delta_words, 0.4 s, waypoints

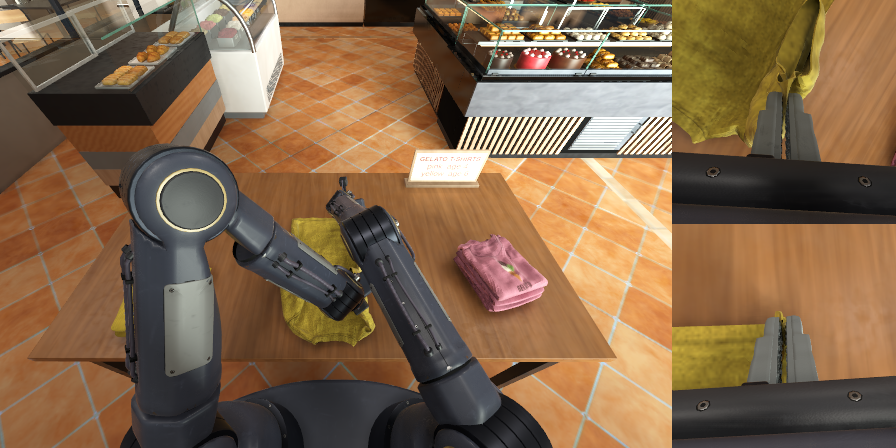R 65 731 701, 23 76 61, 96 -29 0, 4. L 56 646 327, 22 86 45, 79 -43 43, 3. Base. Head 0 49. Camera 1593, 0 75 66, 100 0 0

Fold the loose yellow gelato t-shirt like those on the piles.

R right 0 tipaway 0 close 2 L left 2 down 2 near 1 close 3 E501500
